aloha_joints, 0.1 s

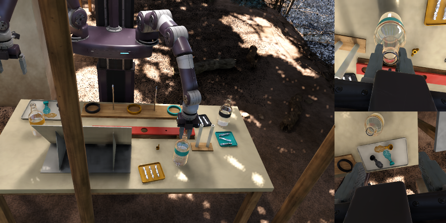R joints 43 13 31 100 0 36 -43, 322 -433 373, 0 0 -100, 0 -100 0, 94. L joints 22 68 15 59 1 39 -22, 532 376 185, 0 -1 -100, 1 -100 1, 26. Torso joints 867. Base. Camera 1457 138 1071, -77 12 -62, 7 99 10
[0.380, 1.180, 0.255, 1.023, 0.009, 0.684, -0.380, 0.28, 0.752, 0.222, 0.543, 1.749, 0.000, 0.629, -0.752, 1.00, 0.867, 0.000, 0.000, 0.000]

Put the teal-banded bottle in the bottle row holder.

[0.381, 1.105, 0.274, 1.086, 0.003, 0.673, -0.371, 0.17, 0.754, 0.221, 0.543, 1.750, 0.001, 0.628, -0.755, 1.00, 0.867, 0.000, 0.000, 0.000]
